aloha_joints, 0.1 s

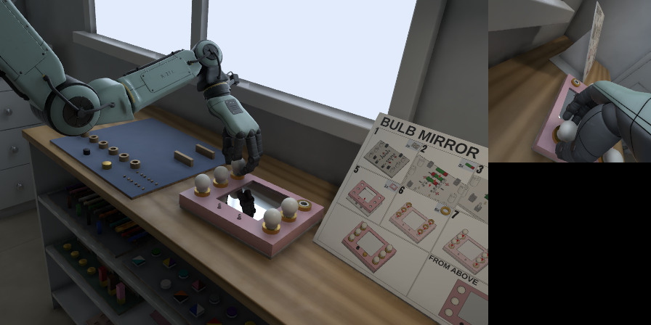R joints 1 27 79 -38 -104 81, 654 -132 76, 0 0 -100, -4 -100 0, 40, tips 20 26 149, 31 86 150, 8 86 150, -13 49 79. Torso joints 616. Base. Camera -21 -716 498, 69 58 -43, 67 -74 9
[0.013, 0.478, 1.377, -0.672, -1.811, 1.416, 0.35, 0.020, 0.026, 0.149, 0.031, 0.086, 0.150, 0.008, 0.086, 0.150, -0.013, 0.049, 0.079, 0.616, 0.000, 0.000, 0.000]

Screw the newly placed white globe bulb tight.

[0.036, 0.378, 1.537, -0.612, -1.654, 1.105, 0.35, 0.020, 0.026, 0.149, 0.031, 0.086, 0.150, 0.008, 0.086, 0.150, -0.013, 0.049, 0.079, 0.616, 0.000, 0.000, 0.000]
